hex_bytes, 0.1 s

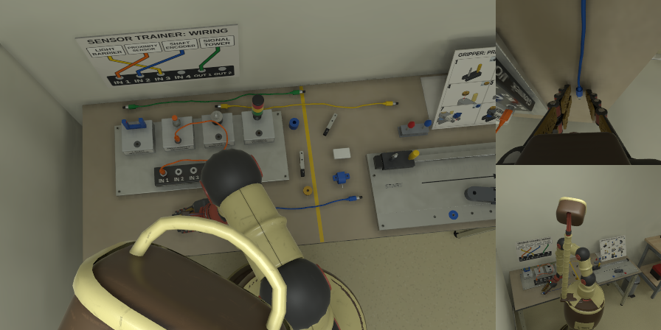R -203 1458 213, -59 80 -2, 16 9 -98, 32. Camera 1485, 0 96 26, 100 0 0

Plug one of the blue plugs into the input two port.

800800800800800800FFF
